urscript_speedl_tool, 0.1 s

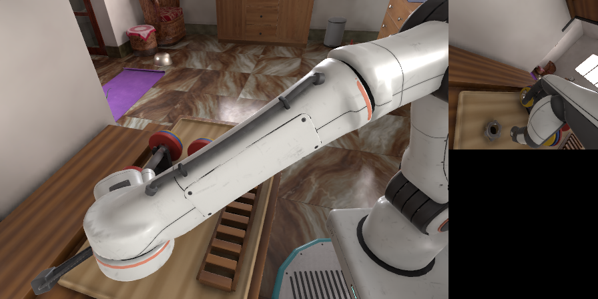R -222 472 316, -9 97 21, -49 -23 84, 42, tips 22 23 176, 21 110 178, 9 61 106, -14 57 94, -30 55 85. Base. Camera 596, -3 65 76, 100 4 0

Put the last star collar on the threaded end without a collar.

speedl(in_tool([-0.002, -0.077, 0.036, 0.21, 0.50, 0.39]), a=5)
rq_move(176)
set_thumb([0.000, 0.000, 0.000])
set_index([0.000, 0.000, 0.000])
set_middle([0.000, 0.000, 0.000])
set_ring([0.000, 0.000, 0.000])
set_little([0.000, 0.000, 0.000])
set_base([0.000, 0.000, 0.00])
